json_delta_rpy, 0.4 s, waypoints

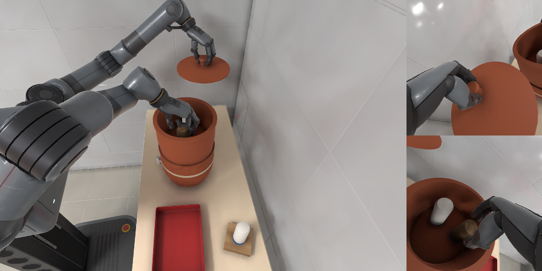R 517 131 350, 0 1 -100, 98 -18 0, 53, tips 17 12 124, 27 81 125, 6 81 125, -13 41 66. L 656 426 428, 8 -6 -100, -81 58 -10, 19, tips 17 -29 123, 25 -65 124, 6 -64 124, -14 -58 121. Camera 470 -431 908, 15 66 -74, 98 -20 2

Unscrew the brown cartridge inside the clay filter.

{"right": {"position": {"x": 0.5, "y": 1.4, "z": 0.2}, "rotation": {"roll": -0.4, "pitch": 0.0, "yaw": -47.1}, "thumb": {"thumb_x": 0.0, "thumb_y": -0.6, "thumb_z": 0.0}, "index": {"index_x": -0.2, "index_y": 0.2, "index_z": 0.0}, "middle": {"middle_x": 0.0, "middle_y": -0.1, "middle_z": 0.0}, "ring": {"ring_x": -0.2, "ring_y": 0.3, "ring_z": 0.0}}, "left": {"position": {"x": -0.4, "y": -1.1, "z": 2.9}, "rotation": {"roll": 0.1, "pitch": -0.1, "yaw": 0.3}, "grip": 0.05, "thumb": {"thumb_x": 6.8, "thumb_y": -37.0, "thumb_z": -16.0}, "index": {"index_x": -1.9, "index_y": 24.7, "index_z": -9.4}, "middle": {"middle_x": 0.0, "middle_y": 17.8, "middle_z": -9.6}, "ring": {"ring_x": -0.2, "ring_y": 0.1, "ring_z": 0.0}}}
